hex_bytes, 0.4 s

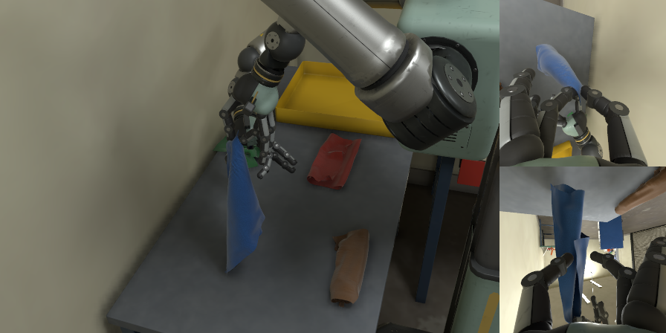R -53 790 998, 7 50 -87, 100 1 8, 25, tips 0 -24 144, 23 100 131, 0 19 146, -23 101 130. L -78 619 914, -48 88 -1, -83 -46 31, 0, tips 0 5 144, 23 -78 145, 0 -7 148, -23 -78 145. Base. Camera 998, -4 61 79, 100 7 0

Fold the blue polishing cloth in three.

8047FD888800800800C3580080080080080C7F880081B7FA800800800800800800800800800FFA800800800800800800800800800800800800800800800
